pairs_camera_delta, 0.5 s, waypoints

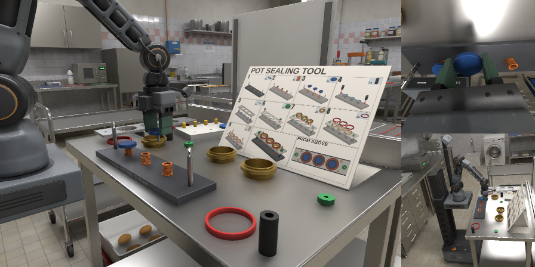R -117 -14 756, 1 97 24, 75 15 -64, 50. Base. Camera 273, -1 -97 -24

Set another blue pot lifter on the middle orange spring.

position x=-29 y=+24 z=-50 rotation rx=-0.3 ry=+0.0 rz=+0.2 grip=-10 | base forward=+0 left=+0 turn_left=+0.0
